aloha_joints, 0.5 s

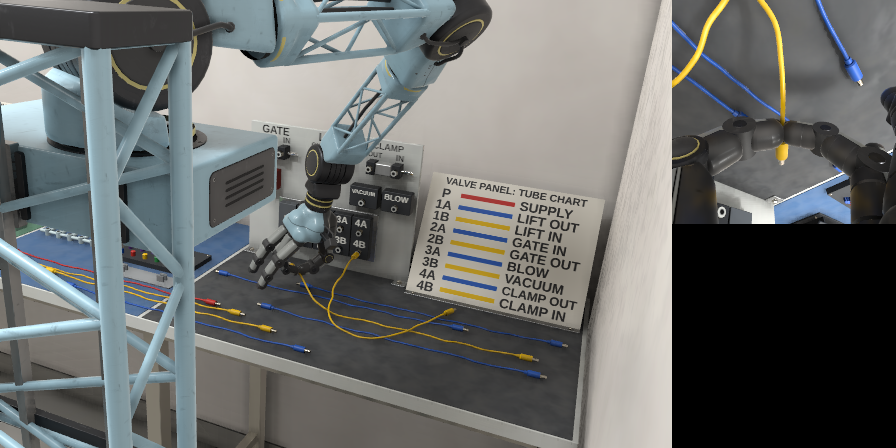R joints 29 82 44 93 -70 31 -91, 738 98 913, 4 24 -97, -75 65 13, 0, tips 0 -12 158, 30 95 176, 0 8 161, -30 94 176. Torso joints 830. Camera -487 -442 1528, 88 33 -34, 37 -93 6
[0.509, 1.433, 0.768, 1.616, -1.225, 0.548, -1.582, 0.00, 0.000, -0.012, 0.158, 0.030, 0.095, 0.176, 0.000, 0.008, 0.161, -0.030, 0.094, 0.176, 0.830]

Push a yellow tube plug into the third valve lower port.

[0.434, 1.353, 0.650, 1.591, -1.163, 0.441, -1.019, 0.00, 0.000, 0.002, 0.149, 0.030, 0.094, 0.176, 0.000, -0.017, 0.143, -0.030, 0.095, 0.176, 0.828]
